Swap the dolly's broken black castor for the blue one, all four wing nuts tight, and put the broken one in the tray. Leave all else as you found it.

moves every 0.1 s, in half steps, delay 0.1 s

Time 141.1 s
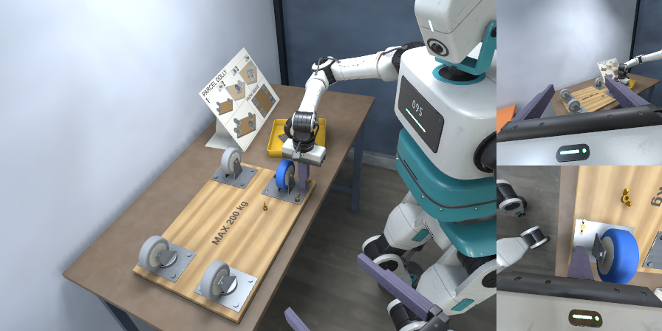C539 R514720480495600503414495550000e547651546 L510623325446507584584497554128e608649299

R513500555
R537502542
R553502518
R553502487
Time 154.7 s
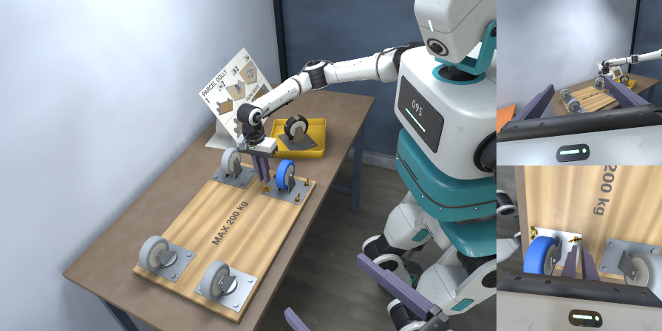C539 R483715486505600497414506550012e537648536 L510623325446507584584497554128e608649299

R533522484
R535506468
R516500453
R493500447498500500500
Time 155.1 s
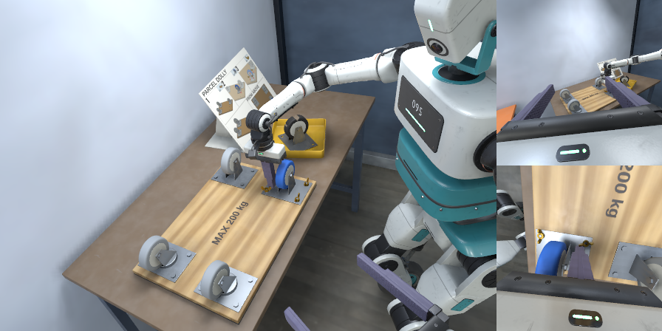C539 R489719481505600498414506550000e539650537 L510623325446507584584497554128e608649299

R466500456
R448500479
R448500512
R456500534
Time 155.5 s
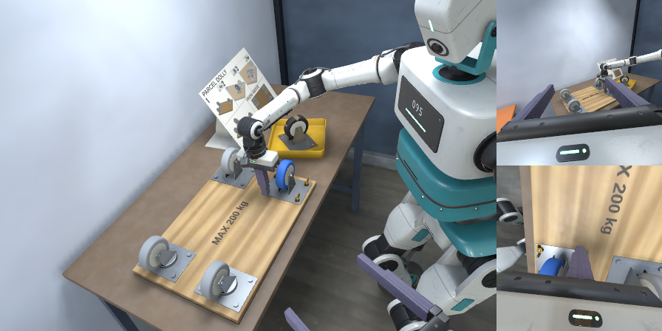C539 R482719474506600497414507550000e534650528 L510623325446507584584497554128e608649299

R479500552
R509500556
R536500544
R554502524
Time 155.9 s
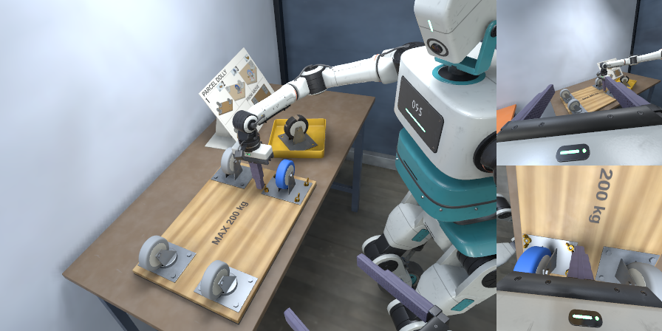C539 R480719484505600496414506550000e535649531 L510623325446507584584497554128e608649299

R554502489
R544502464
R520500447
R491500444
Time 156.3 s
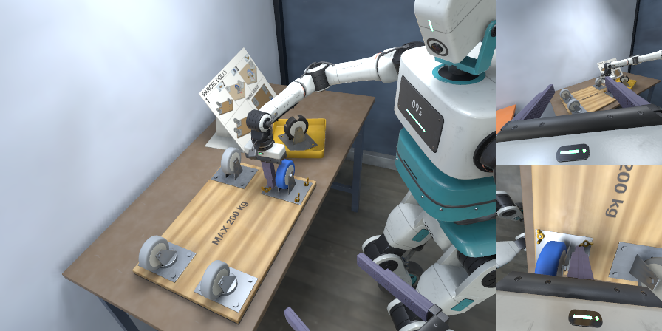C539 R490719480505600497414506550000e538650535 L510623325446507584584497554128e608649299

R465500460
R447500480
R446500511
R456500536
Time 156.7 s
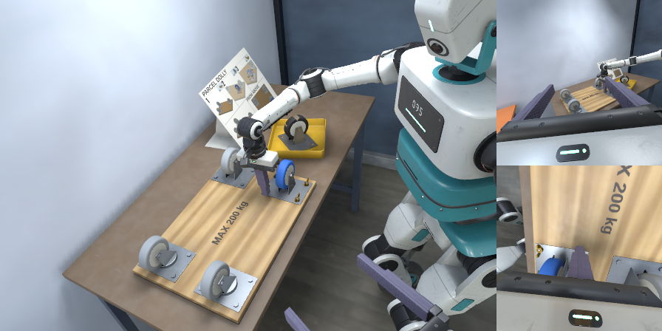C539 R482719474506600497414507550000e534650528 L510623325446507584584497554128e608649299

R480500553
R509500556
R537500542
R554502522
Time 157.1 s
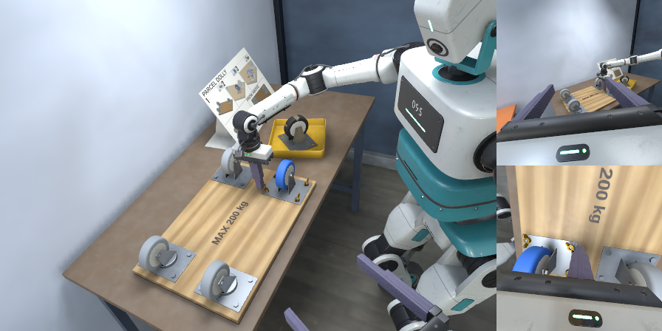C539 R480719485505600496414506550000e535649531 L510623325446507584584497554128e608649299

R554502489
R544502464
R520502447
R491500444
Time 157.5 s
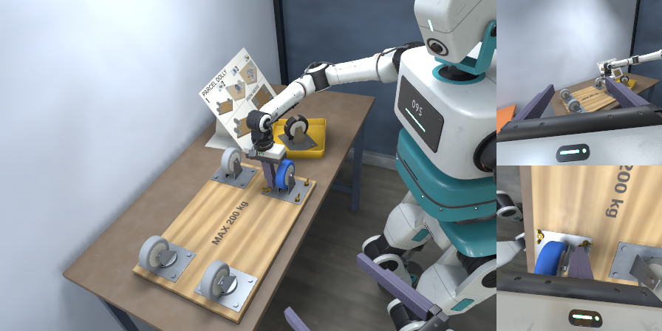C539 R489720481505600497414506550000e539650537 L510623325446507584584497554128e608649299

R463500458
R445500480
R447500513
R458498537
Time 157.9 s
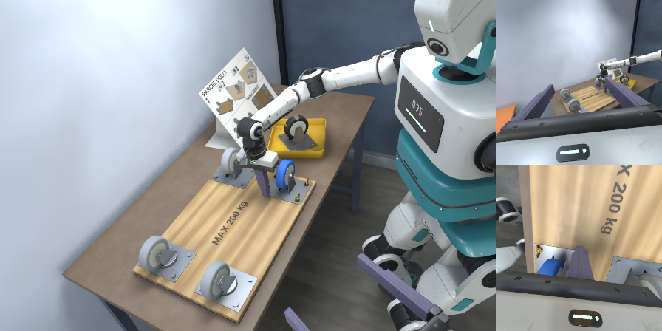C539 R482720474506600497414507550000e534651528 L510623325446507584584497554128e608649299

R482500553
R511500556
R537502542
R555502520
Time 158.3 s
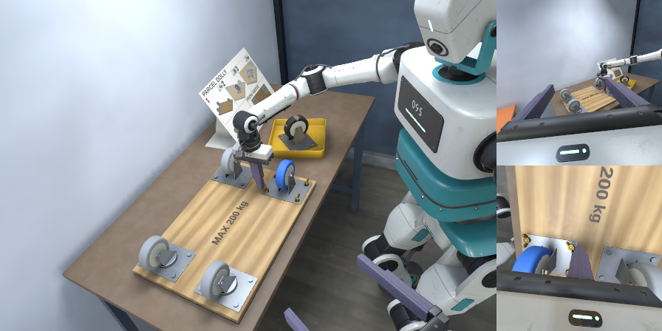C539 R480720485505600496414506550000e535649531 L510623325446507584584497554128e608649299

R555502487
R542500463
R516500446
R489500444
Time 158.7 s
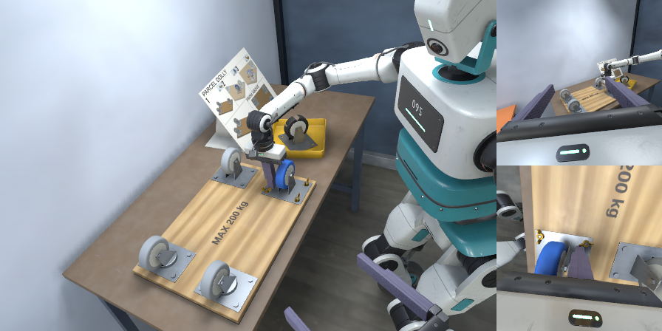C539 R490720481505600497414506550000e539650537 L510623325446507584584497554128e608649299

R463500460
R447500482
R447500515
R457496539
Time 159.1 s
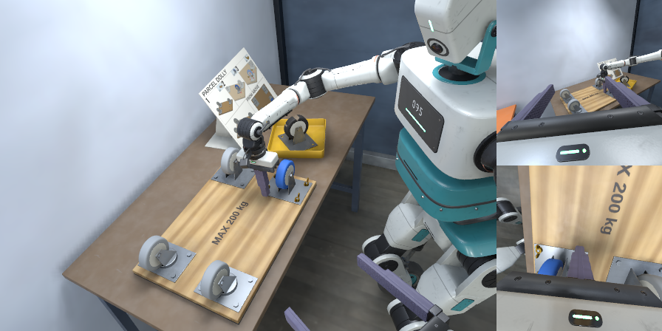C539 R482720474506600497414507550000e534651528 L510623325446507584584497554128e608649299

R485482552
R512468550
R516474535
hold
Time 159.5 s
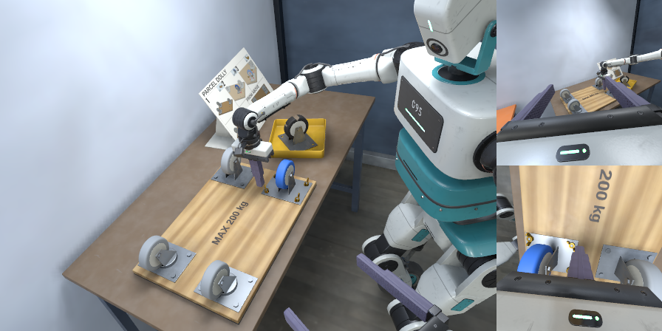C539 R480716484505600496414506550000e535648532 L510623325446507584584497554128e608649299

hold
hold
R508500492502458507515
R513502483505416512500
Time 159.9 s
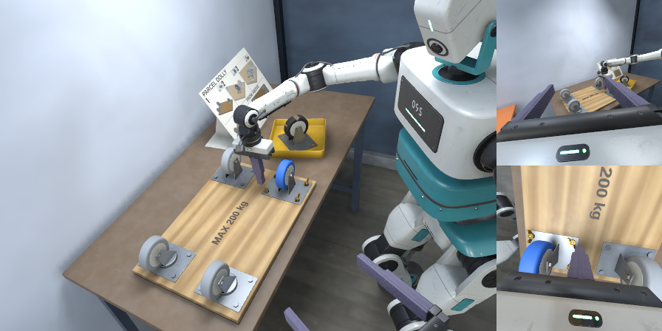C539 R480715485505600497412505547000e536648533 L510623325446507584584497554128e608649299

R516502479504400509500
R516504479499406504500
R511514488498442500500
R505524497
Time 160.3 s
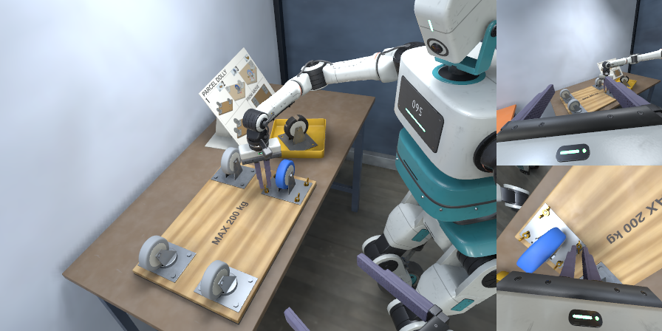C539 R483716480499600500402499479015e536647534 L510623325446507584584497554128e608649299

R500522498
R500514500500500500500
R500506500
hold
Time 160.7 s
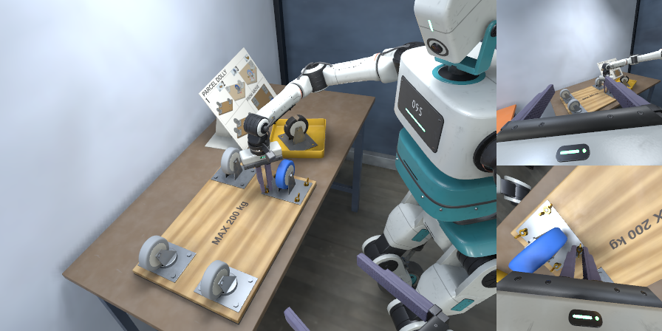C539 R484720480500600500403500476015e536648534 L510623325446507584584497554128e608649299

hold
R500500500500500500485
hold
hold
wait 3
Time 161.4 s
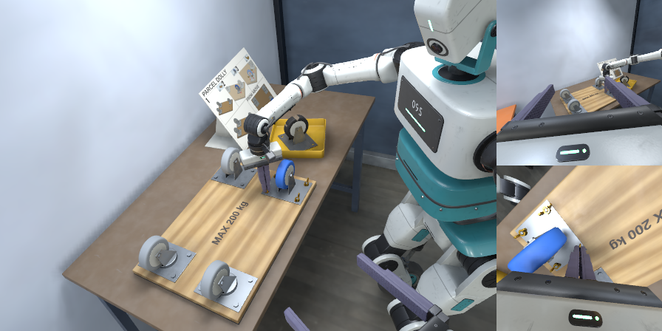C539 R484720480500600500403500476002e536648534 L510623325446507584584497554128e608649299

R502500500500522500500
R502500500500560500500
R502500499500586498500
R502500499500596498500
